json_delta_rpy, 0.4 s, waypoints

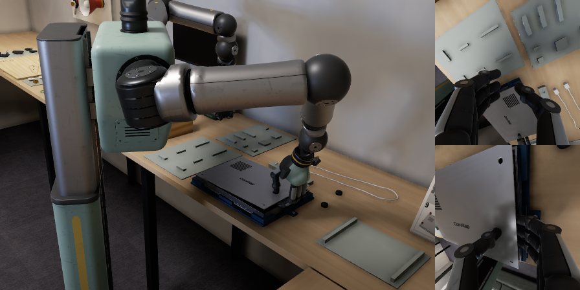R 459 -4 836, -19 33 -93, 48 -79 -38, 22, tips 0 -20 144, 23 20 146, 0 20 146, -23 20 147. L 357 378 954, 1 0 -100, 100 0 1, 24, tips 0 22 145, 23 -20 147, 0 -20 147, -23 -20 147. Base. Camera 56 -1108 1532, 17 89 -42, 98 -17 2

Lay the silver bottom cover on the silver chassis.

{"right": {"position": {"x": 1.2, "y": -1.0, "z": -4.9}, "rotation": {"roll": -2.4, "pitch": -1.2, "yaw": 0.0}, "grip": 0.33, "thumb": {"thumb_x": 0.0, "thumb_y": -7.9, "thumb_z": 0.7}, "index": {"index_x": 0.0, "index_y": 9.2, "index_z": -0.5}, "middle": {"middle_x": 0.0, "middle_y": 10.5, "middle_z": -1.0}, "ring": {"ring_x": 0.0, "ring_y": 11.6, "ring_z": -1.5}}, "left": {"position": {"x": 0.3, "y": 0.0, "z": 0.0}, "rotation": {"roll": 0.1, "pitch": -0.1, "yaw": 0.3}, "thumb": {"thumb_x": 0.0, "thumb_y": 0.2, "thumb_z": 0.3}, "index": {"index_x": 0.0, "index_y": -0.4, "index_z": 0.2}, "middle": {"middle_x": 0.0, "middle_y": -0.7, "middle_z": -0.3}, "ring": {"ring_x": 0.0, "ring_y": -0.3, "ring_z": 0.4}}, "base": {"forward": -0.1, "left": 0.1, "turn_left": 0.0}}
